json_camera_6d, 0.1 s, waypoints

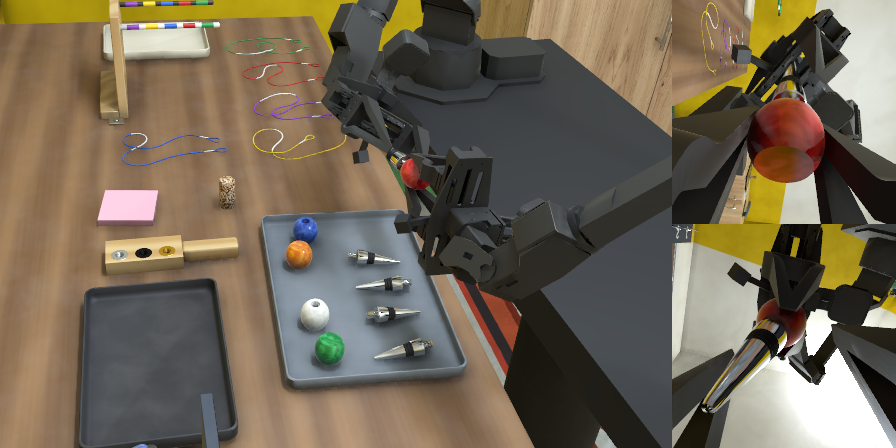R 81 -85 993, 35 54 -77, 75 33 57, 56. L 94 -62 968, -33 -56 76, 17 -83 -53, 31. Camera 694, 6 -81 -58
{"right": {"position": [0.081, -0.085, 0.993], "rotation": [-0.566, 0.774, 0.285, 0.747, 0.335, 0.574], "gripper": 0.056}, "left": {"position": [0.094, -0.062, 0.968], "rotation": [-0.928, 0.045, -0.370, 0.171, -0.830, -0.530], "gripper": 0.031}}

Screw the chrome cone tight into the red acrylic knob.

{"right": {"position": [0.082, -0.084, 0.992], "rotation": [-0.568, 0.771, 0.287, 0.746, 0.335, 0.576], "gripper": 0.055}, "left": {"position": [0.095, -0.062, 0.968], "rotation": [-0.748, 0.647, 0.147, -0.575, -0.522, -0.630], "gripper": 0.027}}
